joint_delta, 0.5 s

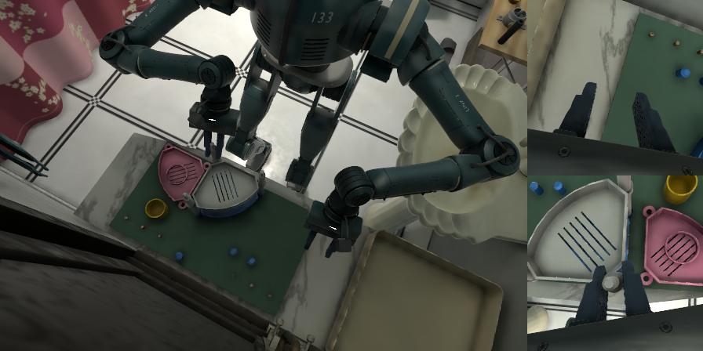R joints 64 32 -69 132 -133 101 71, 404 -62 169, 50 13 -86, 26 -97 0, 16. L joints 72 62 -73 117 -122 80 60, 498 272 155, 47 4 -88, 9 -100 0, 40. Torso joints 370. Base. Camera 655 178 899, -33 -13 -94, -45 89 3

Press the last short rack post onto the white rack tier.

R498502488499493491504484 B500500500
